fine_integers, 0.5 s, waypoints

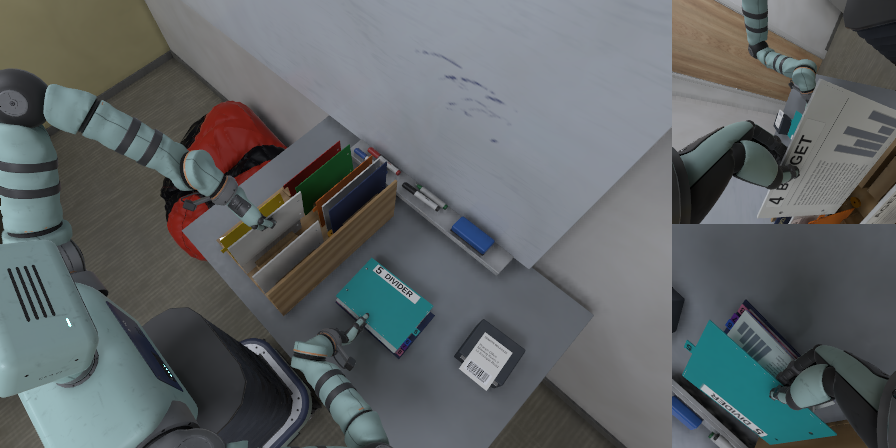R 480 -193 827, 100 4 -6, -6 1 -100, 0, tips 14 36 104, 18 44 105, 5 45 105. L 437 78 1063, 41 -2 -91, 1 100 -1, 0, tips 14 -33 104, 20 -44 105, 4 -45 105. Base. Camera 308 -381 1872, 26 37 -89, 73 -68 -8
48042,-19293,82704,-12617,12363,-11416,0,1377,3572,10412,1821,4361,10521,497,4513,10468,43657,7808,106327,146,27226,-229,0,1352,-3272,10425,1966,-4354,10496,362,-4528,10483,0,0,0

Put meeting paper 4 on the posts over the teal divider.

48132,-19005,82431,-12622,12366,-11408,0,2006,6489,8790,1592,2381,9441,436,3601,9971,43744,8234,112387,140,27271,-98,0,1573,-4992,9713,1706,-3293,10013,386,-3962,10210,-16,-4,-6
